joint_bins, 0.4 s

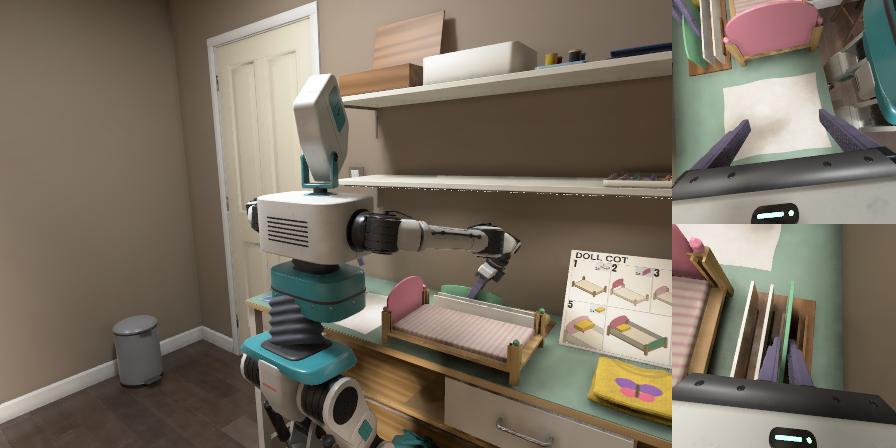R joints 79 35 -94 47 -59 73 -87, 599 -229 50, -1 50 -87, 100 2 0, 14. L joints 82 62 -77 133 -81 73 -20, 330 120 177, 0 -42 -91, -100 0 0, 128. Torso joints 330. Base. Camera -780 -841 610, 72 67 -18, 67 -74 -4

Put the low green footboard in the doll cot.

131 130 128 131 128 129 130 0 128 128 128 128 128 128 128 255 128 128 128 128
